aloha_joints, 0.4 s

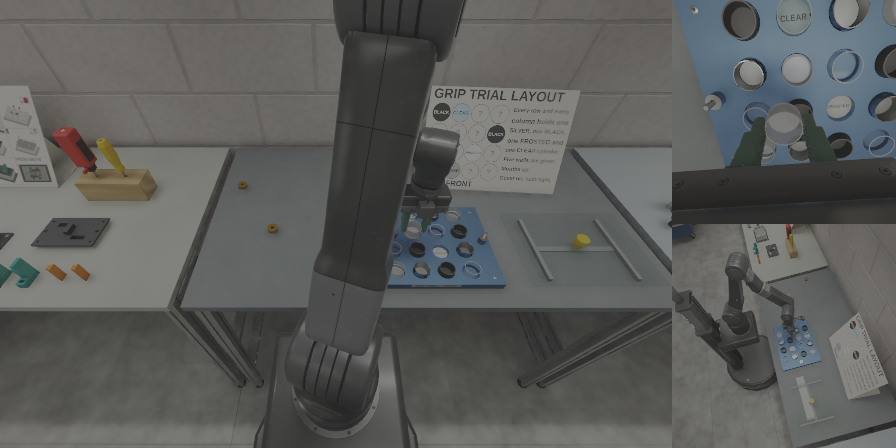R joints 20 29 106 1 45 -21, 401 -193 99, 0 1 -100, 0 -100 -1, 38. Torso joints 451. Base. Head 0 49. Camera -91 -1 670, 66 0 -75, 0 -100 0
[0.352, 0.508, 1.842, 0.014, 0.791, -0.363, 0.35, 0.451, 0.000, 0.000, 0.000, -0.001, 0.851]

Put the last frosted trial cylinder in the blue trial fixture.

[0.543, 0.621, 1.777, 0.002, 0.741, -0.545, 0.31, 0.451, 0.000, 0.000, 0.000, -0.003, 0.850]
